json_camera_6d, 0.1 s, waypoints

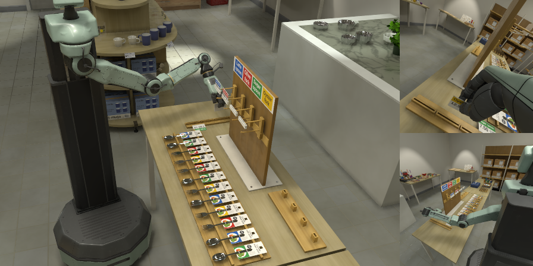R 115 -164 2200, 17 83 53, 33 46 -82, 0, tips 19 47 148, 31 62 150, 8 63 149, -13 49 71. Base. Camera 1201, 2 -83 -55
{"arm": {"position": [0.115, -0.164, 2.200], "rotation": [0.929, -0.312, 0.198, 0.330, 0.463, -0.823], "gripper": 0.000, "thumb": [0.019, 0.047, 0.148], "index": [0.031, 0.062, 0.150], "middle": [0.008, 0.063, 0.149], "ring": [-0.013, 0.049, 0.071]}, "base": [0.000, 0.000, 0.000]}

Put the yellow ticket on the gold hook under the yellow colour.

{"arm": {"position": [0.092, -0.143, 2.144], "rotation": [0.866, -0.365, 0.341, 0.477, 0.401, -0.782], "gripper": 0.000, "thumb": [0.021, 0.064, 0.142], "index": [0.028, 0.052, 0.146], "middle": [0.007, 0.055, 0.145], "ring": [-0.013, 0.051, 0.068]}, "base": [0.000, 0.000, 0.000]}
